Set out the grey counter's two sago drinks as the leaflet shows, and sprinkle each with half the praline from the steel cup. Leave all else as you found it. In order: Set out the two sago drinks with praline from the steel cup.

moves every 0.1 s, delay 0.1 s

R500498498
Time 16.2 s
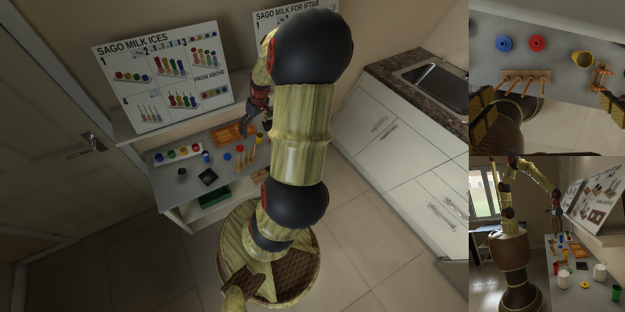C559 R525676393500600500576500565132e527540312

B499500496
B496502485
B493504470
B490505455
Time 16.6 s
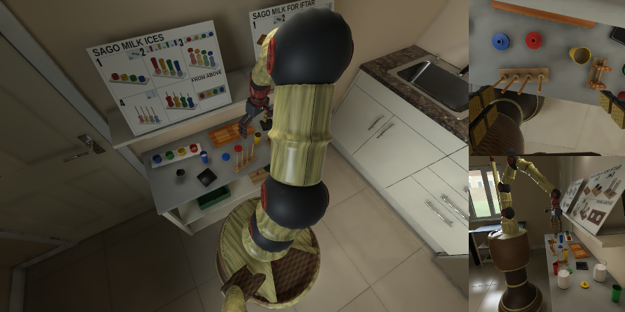C560 R525676392500600499576500565132e527540311

B486507444
B484508435
B483509429
B483509427
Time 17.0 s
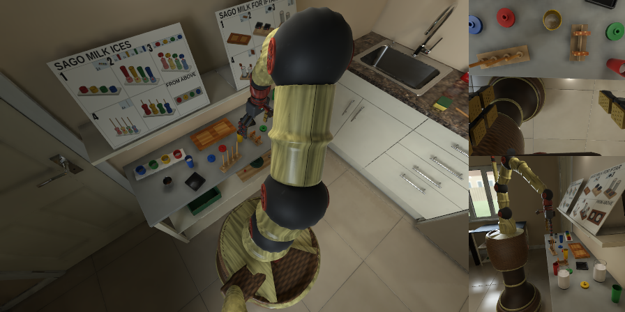C559 R525676392500600499576500565132e527540311

B483509429
B484508434
B486507443
B489505454
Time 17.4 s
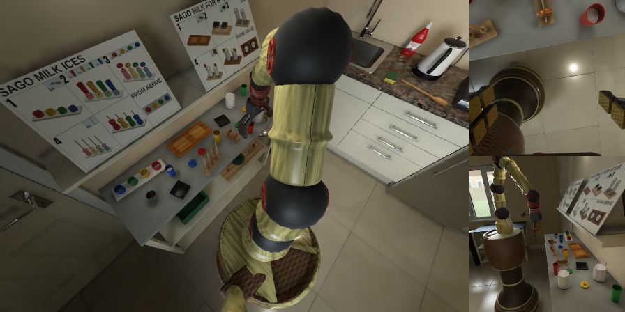C559 R525676393500600499576501565132e526540312

B493504468
R499499500 B496502483
hold
hold
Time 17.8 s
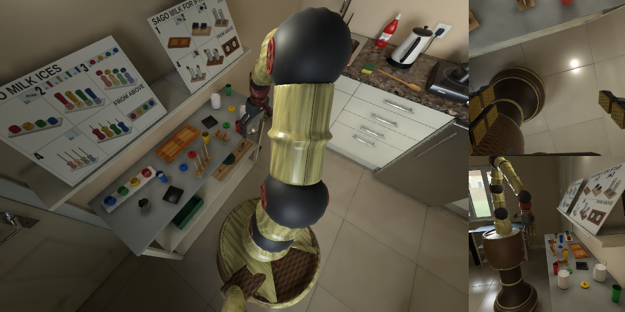C559 R524676393500600499576501565132e527540312

hold
hold
R493496493501499501500
R484495488502498503495
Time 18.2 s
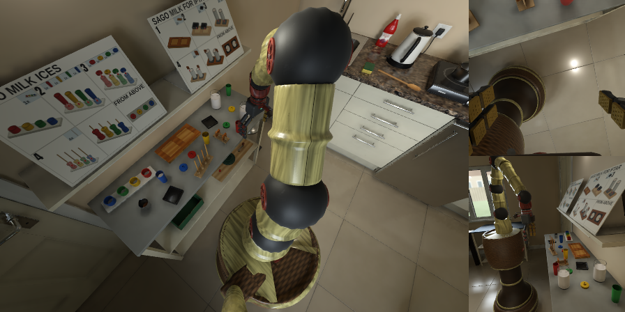C559 R524676392500600500576501565132e527540312

R473492481502496505500
R465490476503494506490
R460489473504494507500
R457489471503494507489
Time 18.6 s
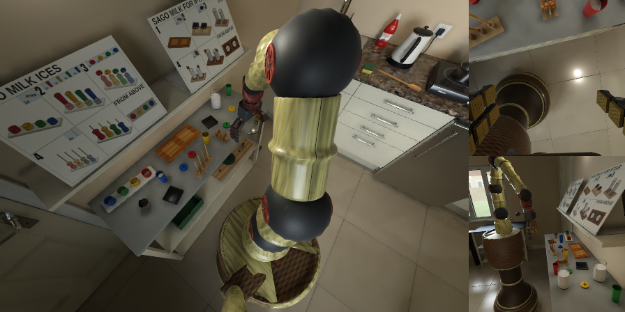C559 R512673384493600503572503570125e525537303

R456488471503494508500
R456488472503494508495
R457488472503493508500
R457488471503493508496
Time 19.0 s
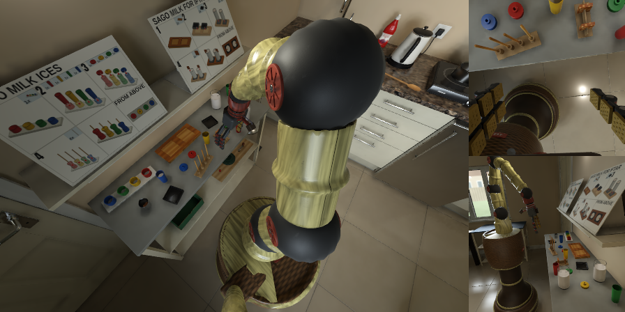C559 R496669374484598507566505575115e524535290

R457488471503494509500
R457489471503494509496
R457489471503493508500
R457488471503493508495
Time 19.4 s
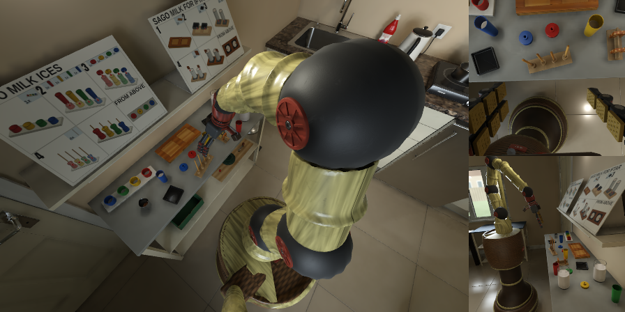C559 R475665361472595511557507582107e526533279

R457487472503494508500
R457488472502494509497
R457488472502493509500
R458488472503493509500
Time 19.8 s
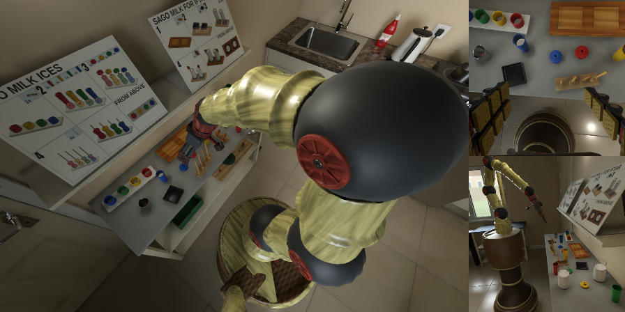C559 R456660349461591513549509587101e529533272

R458488471503493508500
R458487471503493508500
R460487473503493508500
R464488476502494508500
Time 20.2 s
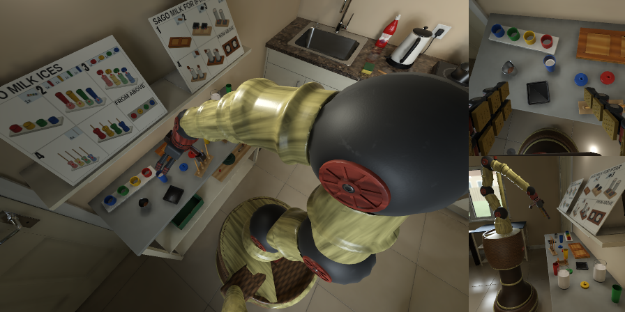C559 R438656337451586514540508591101e532534270

R472491481502495507500
R482493487501496505500
R492495494
hold
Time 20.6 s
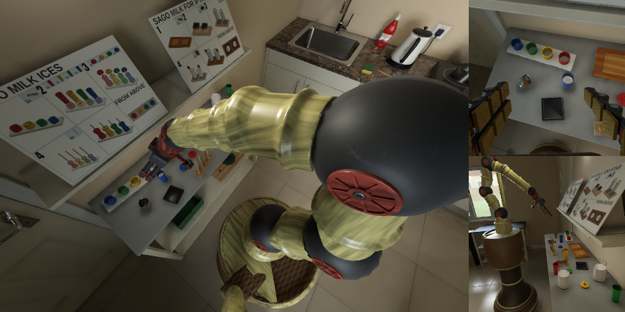C559 R427653331445582513534508594101e533535270

R501498499
hold
hold
R501501500
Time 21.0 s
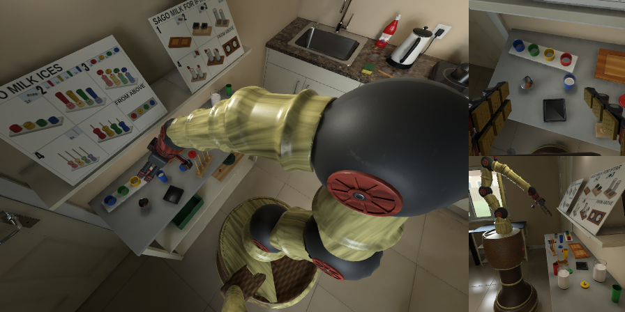C559 R427653330444582512533509594101e533535270

R501505500e498506502
R502510500e499512501
R502515500e499516501
R502519500e497518502
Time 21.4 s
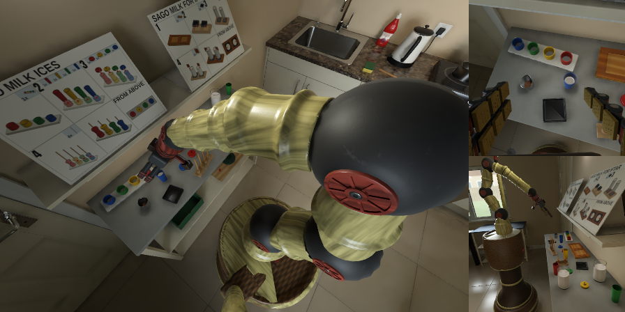C559 R427654330444582512533509594101e532534270

R502521500e497519502
R502520500e498520502
R501518500e499520501
R501517500e499520501
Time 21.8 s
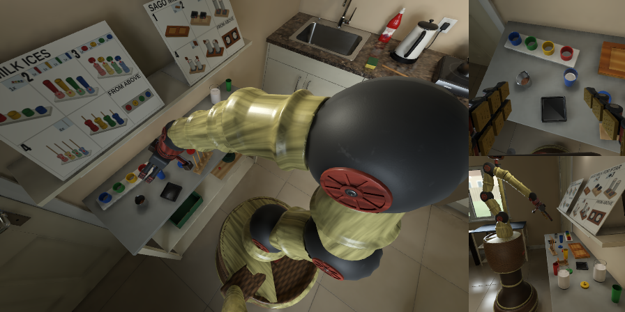C559 R427655330444582512533509594101e532534270

R502518500e499520501
R502519500e499520501
R502518500e499520501
R501517500e499519501
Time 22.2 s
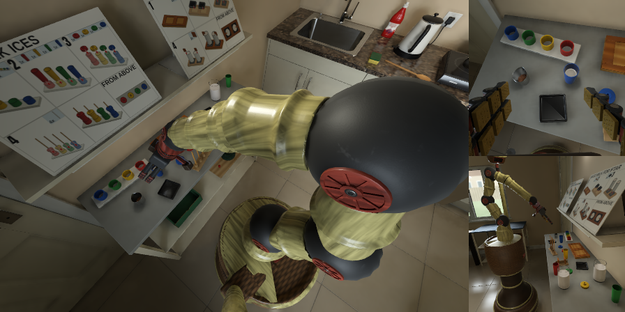C559 R427655330444582512533509594101e532535271

R501517500e499519501
R502519499e499520501
R502519499e499520501
R501517500e499519501
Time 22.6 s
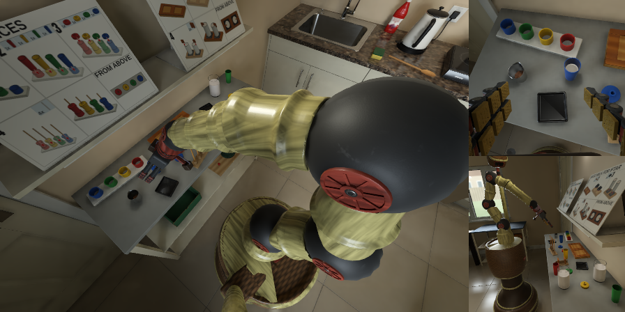C559 R426655330444582512533509594101e532535271

R501516500e499519501
R502517500e499519501
R502517500e499518501
R501516500e499518501
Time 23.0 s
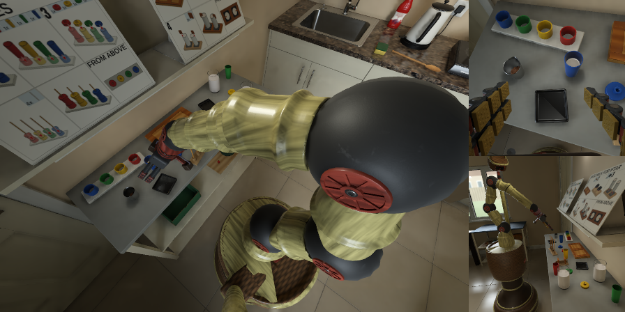C559 R427655330444582512533509594101e532535271

R501517500e499518501
R502518500e499519501
R502517500e499519501
R501516500e500518500
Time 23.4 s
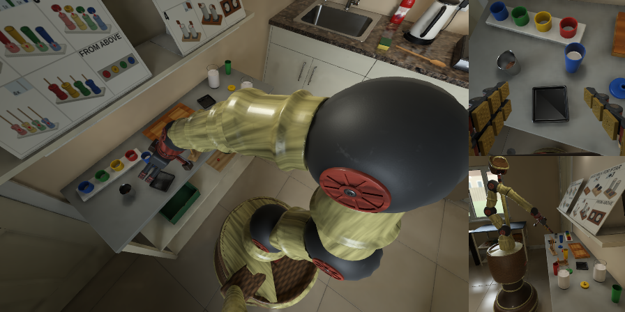C559 R427655330444582512533509594101e532535271

R501516500e499518500
R501516500e499518501
R502516500e499518501
R502515499e500517500
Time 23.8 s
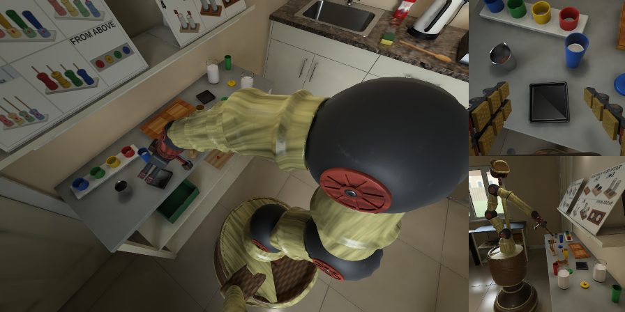C559 R426655330444582512533509594101e532536271

R501512499e501516500
R501507500e501513499
hold
hold
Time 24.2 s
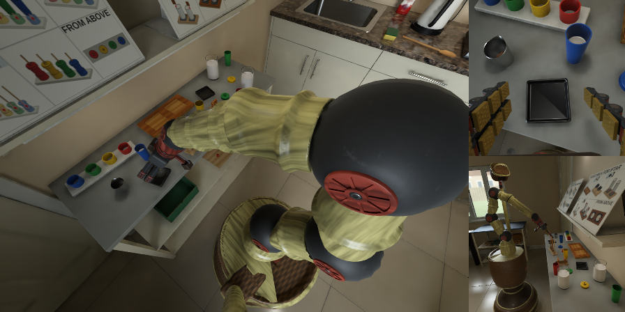C559 R426653330444582512533509594101e532535270

hold
hold
hold
R500505499
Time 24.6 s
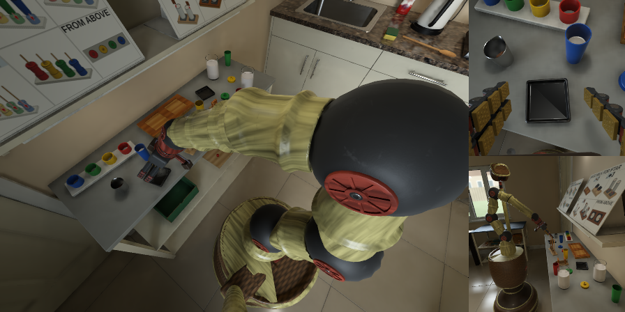C559 R426654330444582512533509594101e532536270

R499513498
R498521498
R497524499500501501500
R498522499
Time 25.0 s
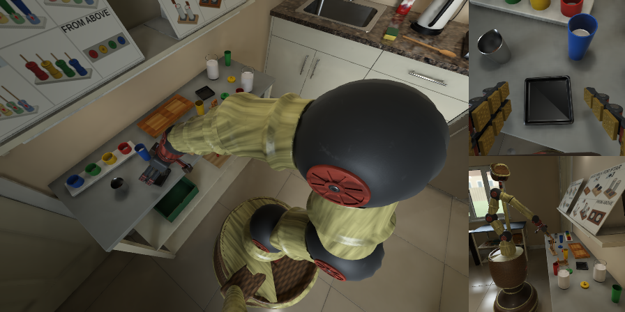C559 R425659330444582512533509594101e530537272

R499517499
R500510500
R500505500501500500475
R501503500
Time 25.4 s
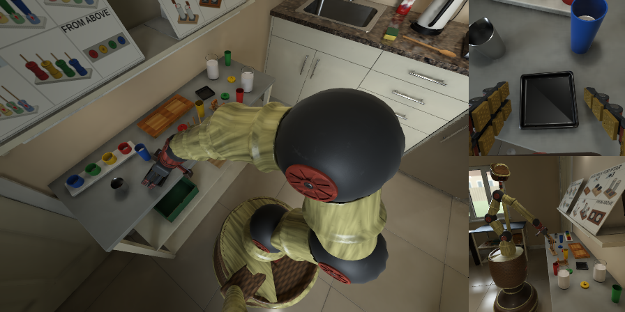C559 R424667330443582512534509594101e526541275

R501502500
hold
hold
hold
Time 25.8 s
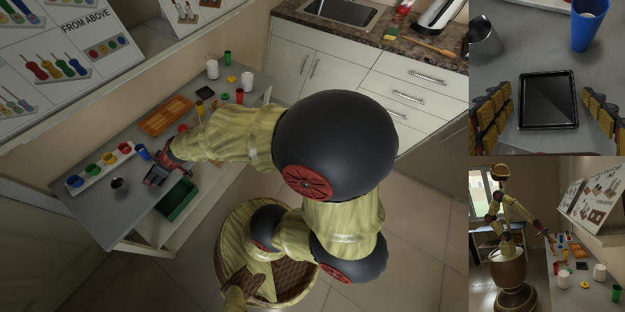C559 R424669330444582513534508594092e526542275

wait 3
R501499500500500500493
R501498500500500500504
R502498500
hold
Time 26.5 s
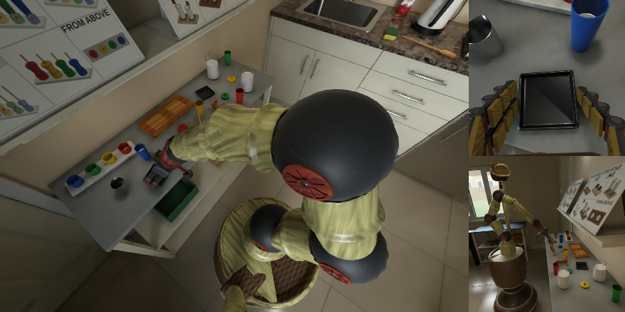C559 R424669330444582513534508594082e526542275

R502498500
hold
hold
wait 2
R502490501
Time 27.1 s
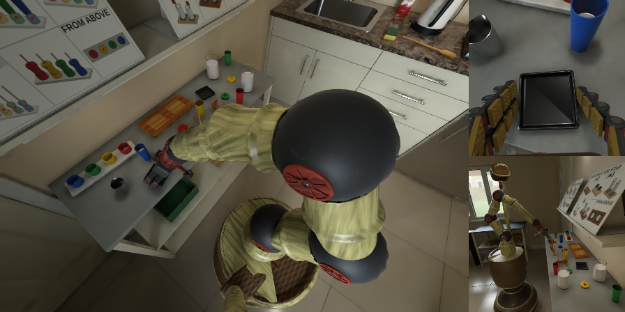C559 R424669330444582513534508594081e526542275

R504481504
R510474516500501501500
R514473529500503500500
R514472539500504500500
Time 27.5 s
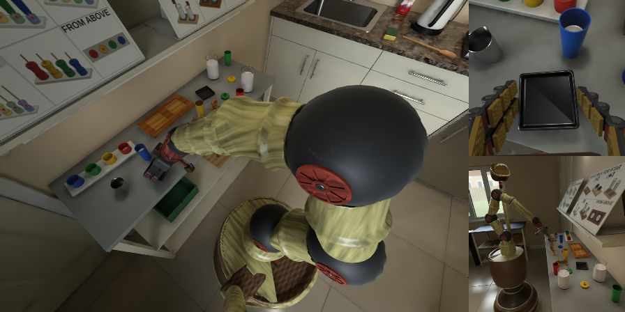C559 R427661334443581513534509593081e528539273

R512474545500505500500
R506477548500506500500
R501481550501506499500
R493488551501506499500
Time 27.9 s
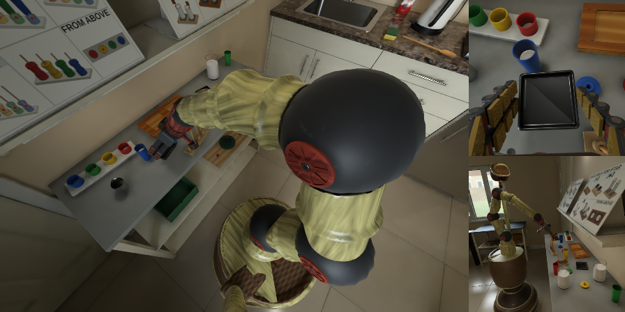C559 R430651353444581516541509591081e527537275

R487493551501506500500
R481499550501506501500
R477503547501506501500
R474508544501506501500
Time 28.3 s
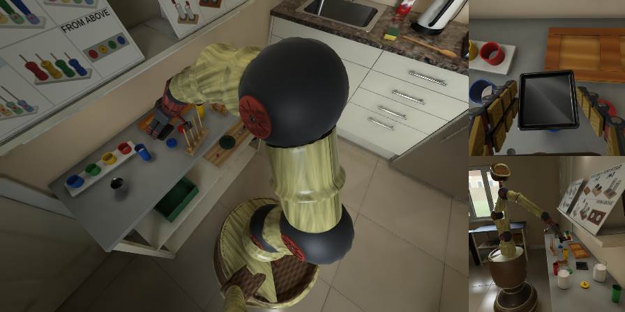C559 R424650375447582521548509587081e517537288

R473511543501506501500
R474513541501506501500
R478513537501506501500
R486511528501505501500
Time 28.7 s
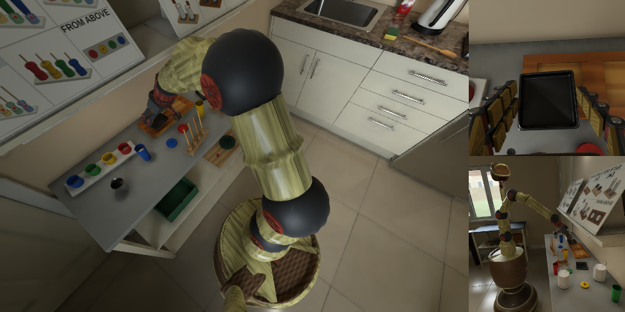C559 R413655393449582525555509583081e505542303

R492507518501503501500
R497502508
R500499502
hold
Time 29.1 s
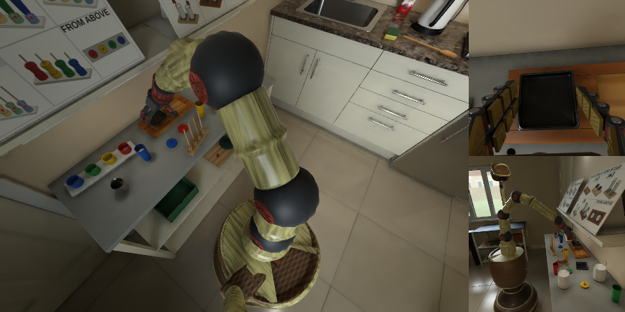C559 R409659399449582528558509581081e500546310

hold
R499503500500501504500
R497508500500501508500
R499508500500501509500e500511504
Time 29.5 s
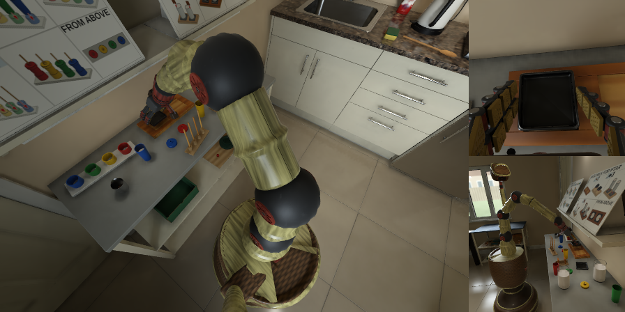C559 R409660399447580528559511580081e500547310

R502504500500500506500e501508505
R503503500500500503500e500505504
R503502500
R507500499
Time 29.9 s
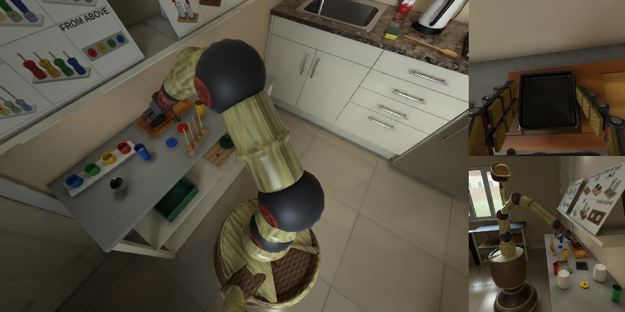C559 R409662399441575528558516580081e501549310

R511499499
R508500499500500497500
R503502500501500493500
R499503500501500492500
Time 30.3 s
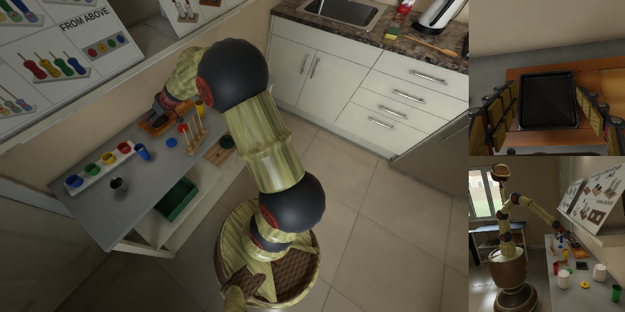C559 R411662399443577528558514580081e501548310

R498503500501500493514
hold
hold
hold
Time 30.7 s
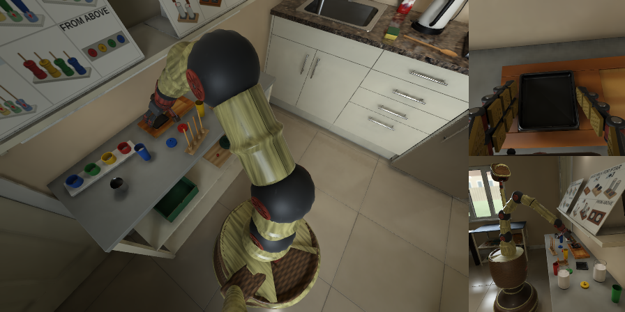C559 R410664399450581529559508580083e498546311

hold
hold
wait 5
R502498499
hold
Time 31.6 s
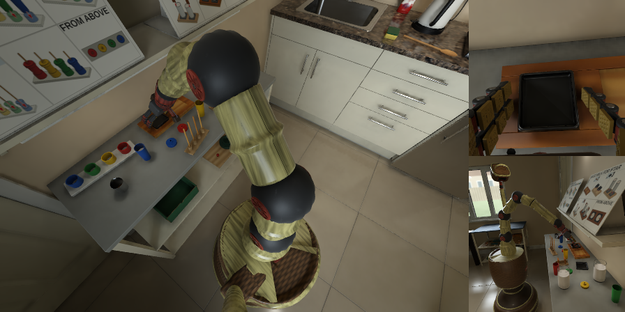C559 R410664399449581529559508580096e498546312

hold
R501498500
R501497500
R502490499
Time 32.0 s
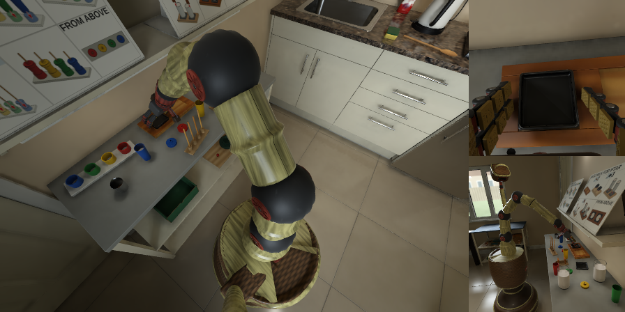C559 R411664399449581529559508580096e498546311

R505483500
R512481507500501500500
R520485516500502499503
R528490526499503499500
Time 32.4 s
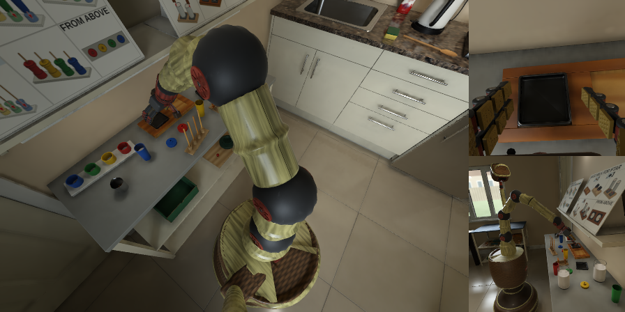C559 R414658401450581530560508580096e501544310

R534495533499504499500
R537496537499504499500
R537496537500504499504
R538496536500505499500
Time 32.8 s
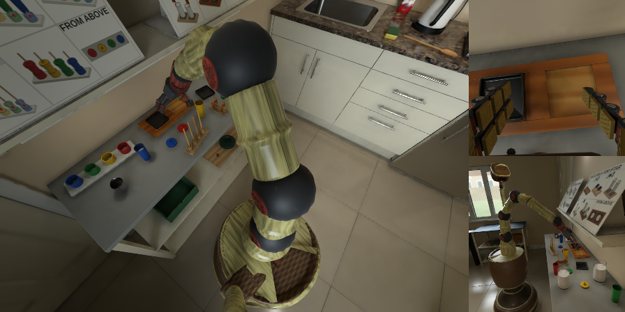C559 R428656415452582531564508576099e504544314

R538495535500505500500
R537495535500505500500
R538495535500505499500
R538494535501505500500
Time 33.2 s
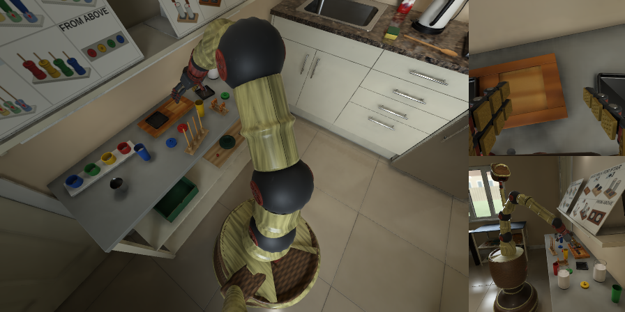C559 R443655431455583533569509572100e508546321

R538494534501505500500
R536494532501505500500
R532495529501505501500
R524496521501504501500
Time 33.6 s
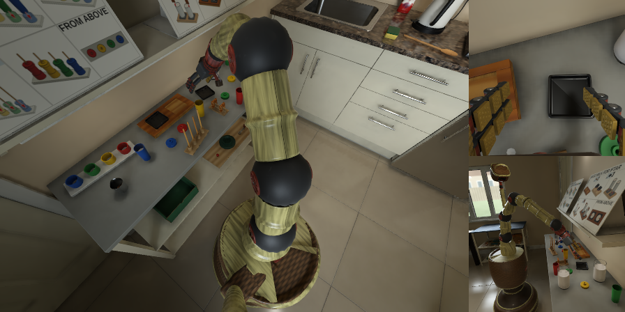C560 R459653445457582537574509567100e513549328

R516497513501503500500
R508497506
hold
hold
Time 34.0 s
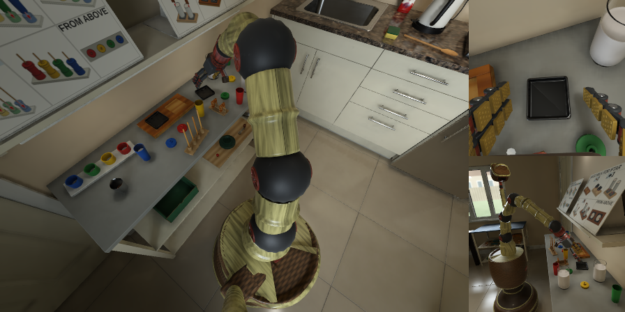C560 R465652451457582539576509565100e515551331

hold
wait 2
R499498497
hold
hold
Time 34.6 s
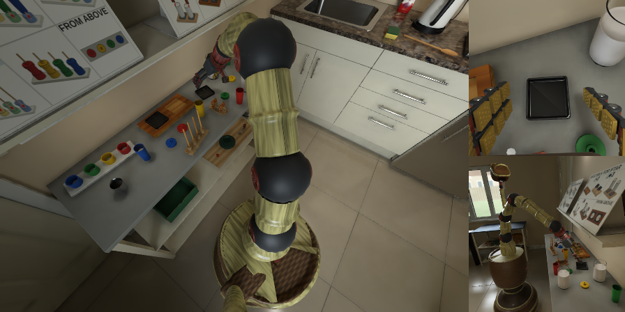C560 R465652451457582539576509565100e515550331

hold
R498505500
R496512501
R495521502501501500500
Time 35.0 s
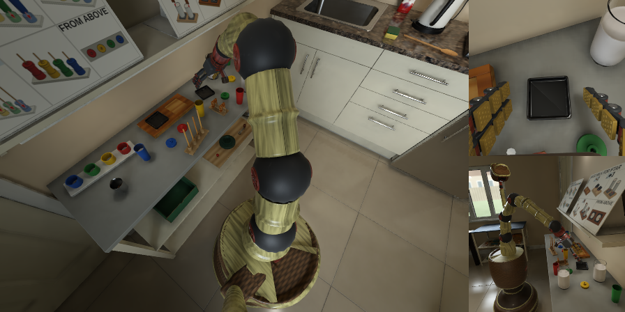C560 R464653451457582539576509565100e515551331

R494525503
R495523502
R497517501
R499510500
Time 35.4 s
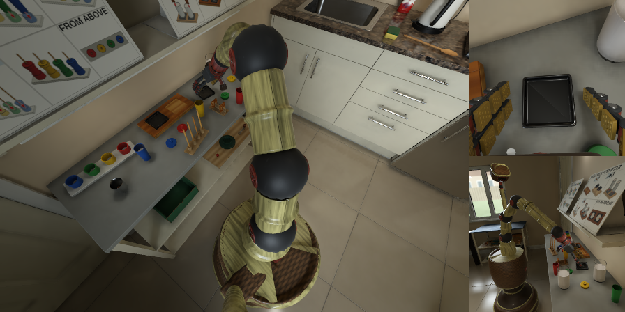C560 R462664452458582540576508564100e513555335

R499504499500500500476
R500502499
R500501499
R500500499
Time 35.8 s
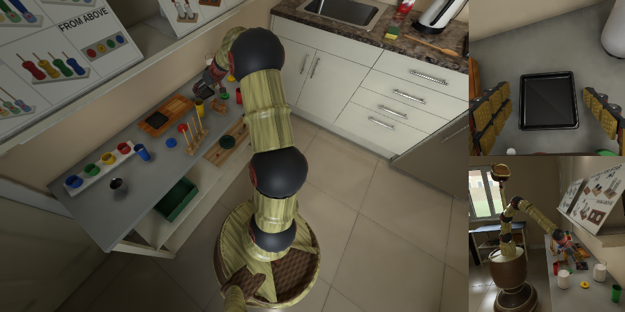C560 R462667452458582539576509564100e512557337

hold
hold
hold
hold
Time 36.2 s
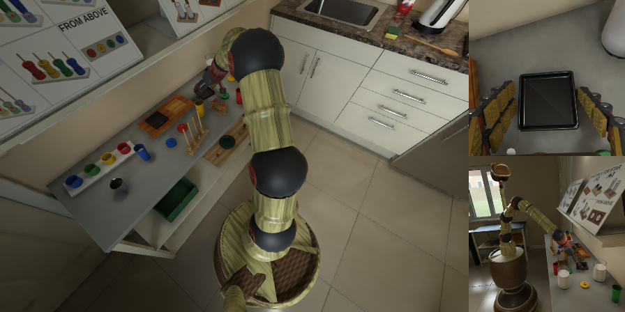C560 R462668453458582540576508564082e512557337

hold
R499491498
R496483496
R486478488500498500500
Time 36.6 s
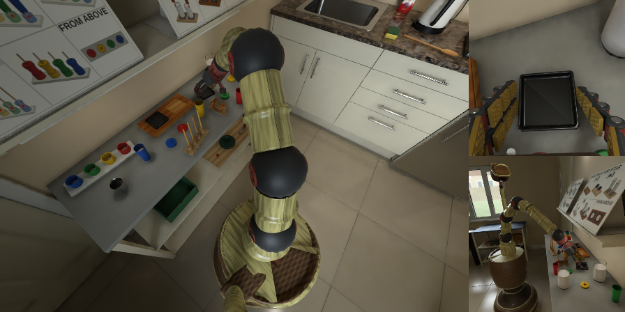C560 R462668452458582539576509564081e512557337

R474479478500496500500
R466485471500494500500
R462489467500493500500
R462494465500492500500
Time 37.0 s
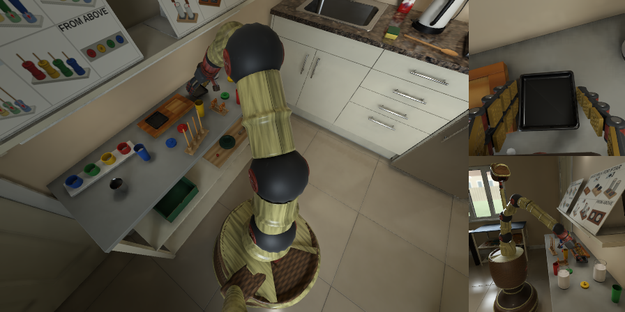C560 R452660445456582538573508568081e510552331

R463496465500492501500
R464497467500491501500
R467497470500491500500
R475498478499494500500
